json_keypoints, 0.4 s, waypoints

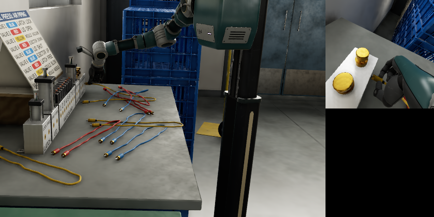R 386 -671 43, 28 0 -96, -35 -93 -10, 2, tips 18 35 107, 18 57 109, 7 46 63, -10 43 56, -22 42 51. Base. Camera 758 1225 492, -37 -89 -28, -93 37 5
{"arm": {"points": [352.4, -671.3, 157.9, 390.1, -661.0, 43.9, 382.6, -681.2, 41.7], "thumb": [17.5, 34.5, 106.6], "index": [18.4, 56.8, 108.6], "middle": [6.6, 45.6, 62.6], "ring": [-10.3, 43.2, 56.2], "little": [-21.8, 42.3, 51.1]}, "base": [0.0, 0.0, 0.000]}

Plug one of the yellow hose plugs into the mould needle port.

{"arm": {"points": [354.5, -671.4, 158.8, 392.3, -661.8, 44.9, 385.4, -680.5, 42.8], "thumb": [21.5, 61.9, 87.1], "index": [25.4, 30.8, 84.7], "middle": [6.6, 45.6, 62.7], "ring": [-10.8, 43.7, 55.5], "little": [-21.3, 42.2, 51.2]}}
